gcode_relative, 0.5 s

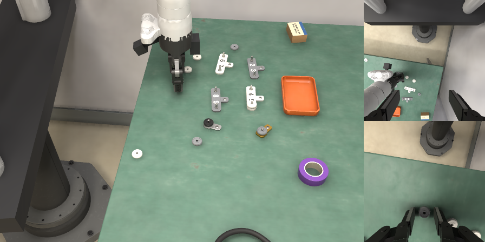R 536 -173 26, 0 0 -100, 0 100 0, 37. L 460 1 323, 0 0 -100, 0 100 0, 85. Camera 543 -953 730, 0 67 -74, 100 -3 -3

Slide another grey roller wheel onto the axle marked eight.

T1 G91 G1 X-0.4 Y-0.6 Z0.3 A0.0 B0.0 C0.0 S16.2
